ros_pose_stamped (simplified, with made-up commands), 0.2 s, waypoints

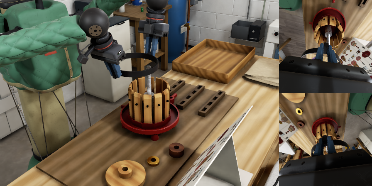R 817 -184 1180, -5 37 -93, -99 -12 0, 14. L 789 30 1177, 3 -25 -97, 99 13 0, 14. Camera 1529 -812 1629, -60 63 -49, 73 68 -3
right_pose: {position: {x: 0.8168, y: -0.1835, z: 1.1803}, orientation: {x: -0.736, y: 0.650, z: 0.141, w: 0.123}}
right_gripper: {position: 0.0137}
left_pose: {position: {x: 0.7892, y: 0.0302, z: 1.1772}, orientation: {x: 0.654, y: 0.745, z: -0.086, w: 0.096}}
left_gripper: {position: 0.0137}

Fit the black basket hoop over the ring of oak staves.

right_pose: {position: {x: 0.8241, y: -0.1178, z: 1.1156}, orientation: {x: -0.749, y: 0.634, z: 0.147, w: 0.121}}
right_gripper: {position: 0.0002}
left_pose: {position: {x: 0.8000, y: 0.0960, z: 1.1138}, orientation: {x: 0.634, y: 0.762, z: -0.082, w: 0.100}}
left_gripper: {position: 0.0000}
